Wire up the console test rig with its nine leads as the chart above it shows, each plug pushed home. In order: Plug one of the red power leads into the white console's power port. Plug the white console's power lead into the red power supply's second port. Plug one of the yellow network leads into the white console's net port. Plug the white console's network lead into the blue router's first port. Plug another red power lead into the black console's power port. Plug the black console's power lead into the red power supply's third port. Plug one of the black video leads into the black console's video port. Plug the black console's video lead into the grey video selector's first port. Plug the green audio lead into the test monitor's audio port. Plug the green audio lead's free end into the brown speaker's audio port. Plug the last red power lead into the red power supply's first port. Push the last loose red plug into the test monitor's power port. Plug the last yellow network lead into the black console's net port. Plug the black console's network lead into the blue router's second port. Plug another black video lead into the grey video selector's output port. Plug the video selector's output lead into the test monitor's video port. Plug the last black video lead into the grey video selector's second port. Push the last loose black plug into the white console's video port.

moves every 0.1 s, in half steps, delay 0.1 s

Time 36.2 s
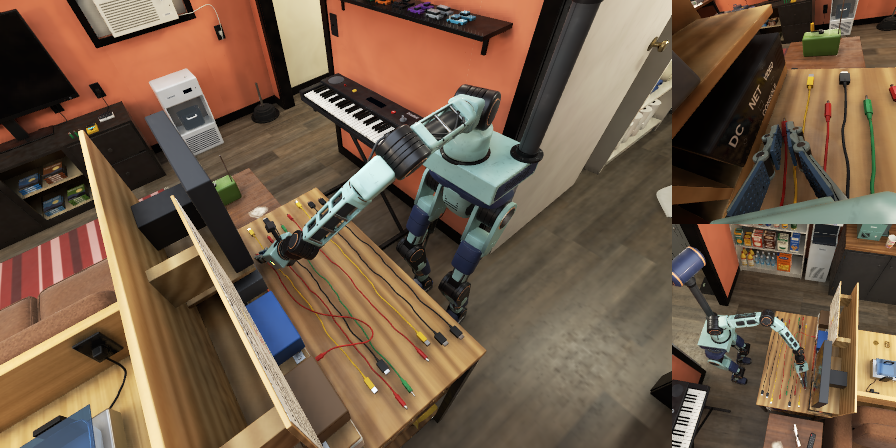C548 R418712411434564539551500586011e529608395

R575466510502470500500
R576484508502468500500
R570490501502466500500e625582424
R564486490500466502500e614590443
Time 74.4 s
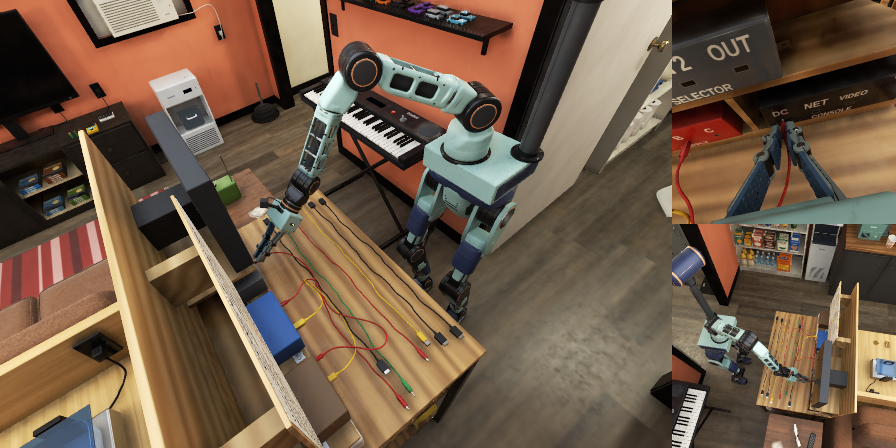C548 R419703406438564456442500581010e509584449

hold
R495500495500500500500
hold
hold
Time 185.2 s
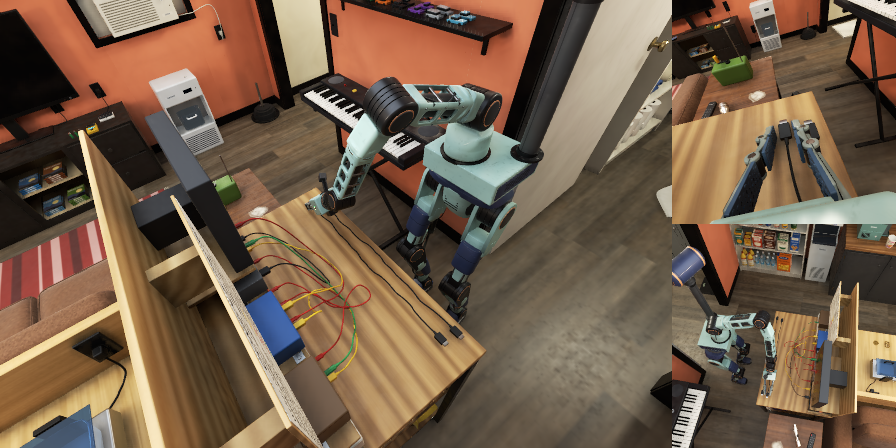C548 R457716471456564563582500558029e522591410

R502502500
R502500501498500500471
R500500500
R498500500500500500500
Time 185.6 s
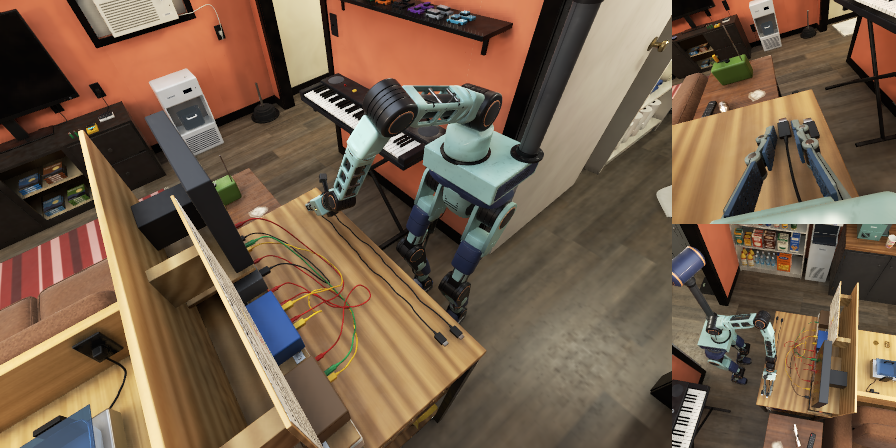C548 R458716471456565562582501558024e522592410

hold
hold
hold
hold
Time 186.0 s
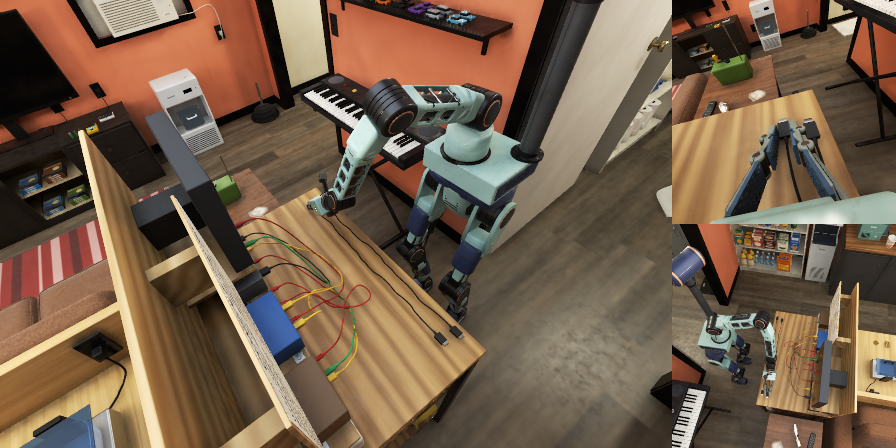C548 R457716471456564562582500558019e522592410

hold
R503478495500496500500
R506454490500490500500
R500438482500480500500
R490436476500472500500
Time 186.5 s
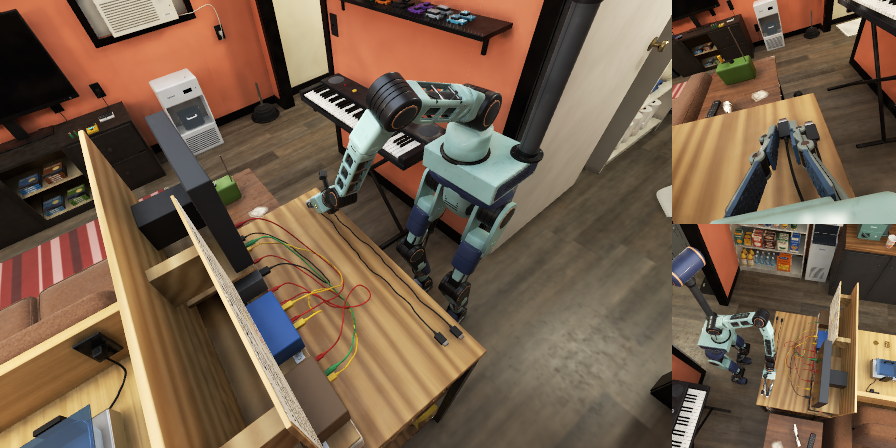C548 R458711470453565560579500561019e525587410

R481446472500468500500
R477458475502466500500
R477464473502466500500
R476464471500464500500
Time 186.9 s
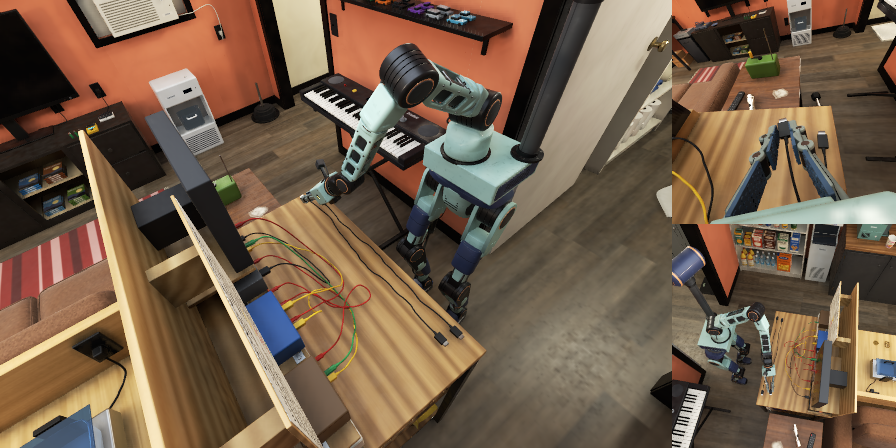C548 R455699464441564548563500578019e531575413

R476464471498464500500
R478464468498464500500
R480466468500466500500
R482466467500464500500
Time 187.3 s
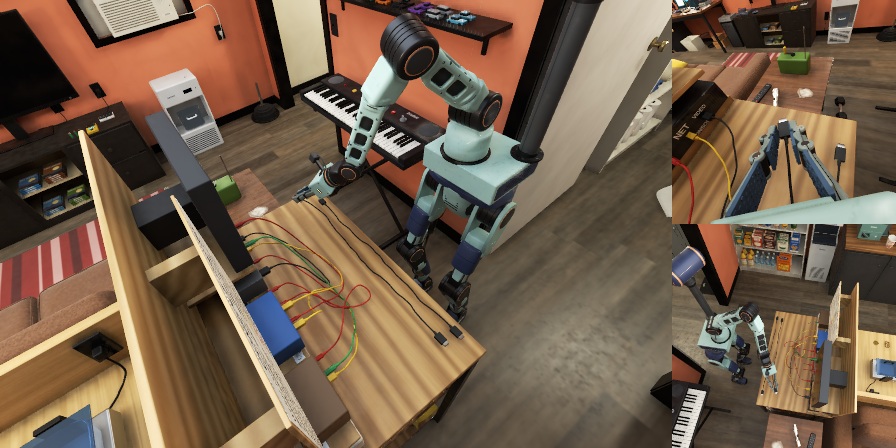C548 R450691457430564530540500592019e533566424

R482466467500464500500
R483464465498464500500
R485466463498464500500
R487466464500464500500
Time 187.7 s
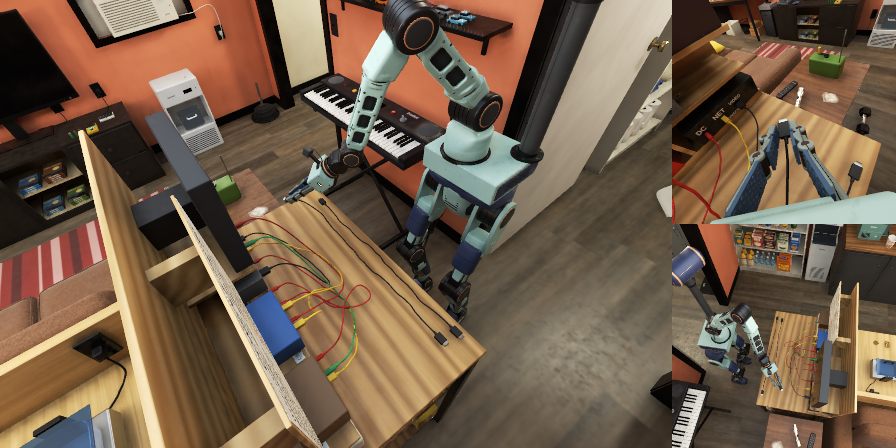C548 R446683450424564511514500599019e535558435

R489468464500464500500
R488468462498464499500
R488468460498464499500
R488466460500464500500
